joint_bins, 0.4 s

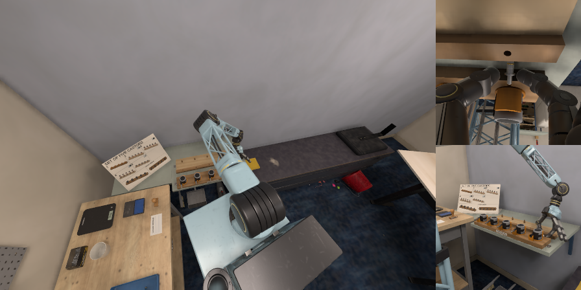R joints 2 94 -42 79 59 61 44, 536 -294 894, -41 20 -89, -34 -94 -6, 24, tips 0 -25 175, 30 125 157, 0 23 178, -30 125 157. Torso joints 904. Base. Camera 6 168 2048, 54 -28 -79, -47 -89 0

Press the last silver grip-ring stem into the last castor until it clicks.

128 132 127 124 131 129 128 40 128 128 128 128 128 128 128 128 128 128 128 128 128 128 128 128
